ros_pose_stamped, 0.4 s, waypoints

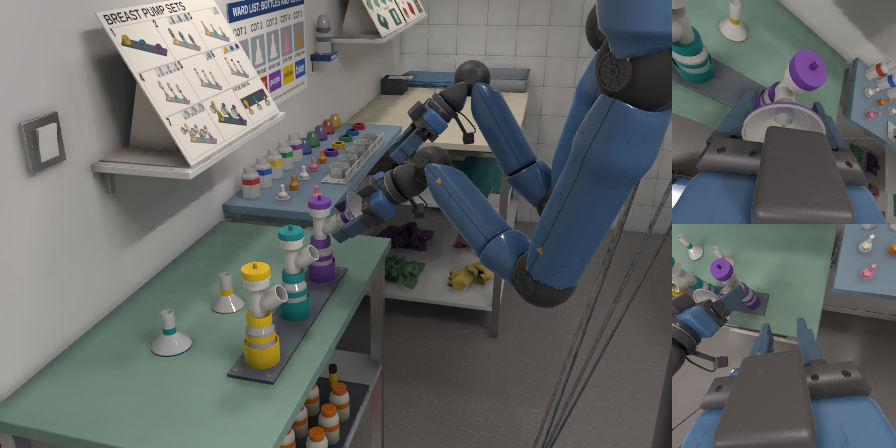R 494 -256 1056, 66 24 -71, 35 -94 0, 36. L 568 -80 962, 81 -1 -59, 21 -93 31, 79. Base. Camera 189 1126 1485, 28 -88 -39, -95 -30 -2
right_pose: {position: {x: 0.4937, y: -0.2561, z: 1.0565}, orientation: {x: -0.910, y: -0.162, z: -0.377, w: 0.067}}
right_gripper: {position: 0.0359}
left_pose: {position: {x: 0.5677, y: -0.0799, z: 0.9616}, orientation: {x: 0.875, y: 0.166, z: 0.446, w: 0.091}}
left_gripper: {position: 0.0795}
base: {forward: 0.0000, left: 0.0000, turn_left: 0.000}

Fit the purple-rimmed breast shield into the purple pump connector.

right_pose: {position: {x: 0.4935, y: -0.2561, z: 1.0566}, orientation: {x: -0.910, y: -0.162, z: -0.377, w: 0.067}}
left_pose: {position: {x: 0.5742, y: -0.0807, z: 0.9576}, orientation: {x: 0.890, y: 0.044, z: 0.454, w: 0.017}}
left_gripper: {position: 0.0739}
